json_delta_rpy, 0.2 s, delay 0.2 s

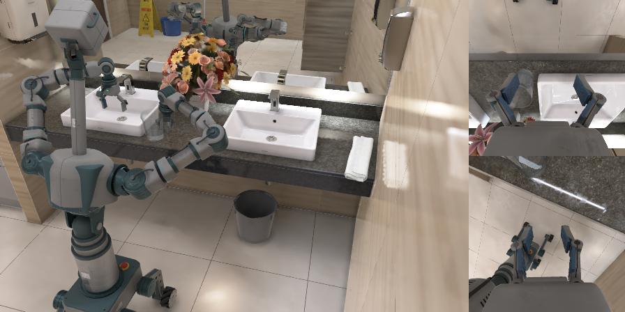R 508 -144 968, 28 28 -92, 46 -88 -13, 52. L 508 121 1023, 0 0 -100, 0 100 0, 96. Base. Camera -883 -915 1842, 79 24 -56, 29 -96 0

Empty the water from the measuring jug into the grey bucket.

{"right": {"position": {"x": 36.4, "y": 5.3, "z": -7.0}, "rotation": {"roll": 2.4, "pitch": -5.2, "yaw": 6.2}, "grip": 0.38}, "left": {"position": {"x": 0.2, "y": -0.3, "z": -0.1}}}
